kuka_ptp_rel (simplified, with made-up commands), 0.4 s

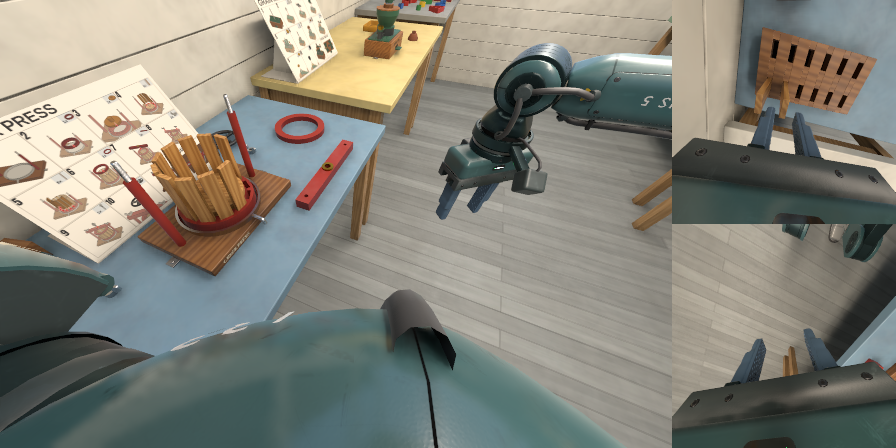R joints 106 34 -104 102 -78 82 -143, 447 -120 899, 0 1 -100, -49 87 0, 54. L joints 56 126 -89 60 -58 77 -77, -5 775 906, 0 0 -100, -12 -99 0, 26. Torso joints 297. Base. Head 14 51. Camera 103 19 1220, 61 16 -77, 25 -97 0

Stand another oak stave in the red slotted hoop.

L: PTP_REL {A1 3.28, A2 -0.95, A3 -3.43, A4 0.94, A5 -1.48, A6 -2.39, A7 0.84}
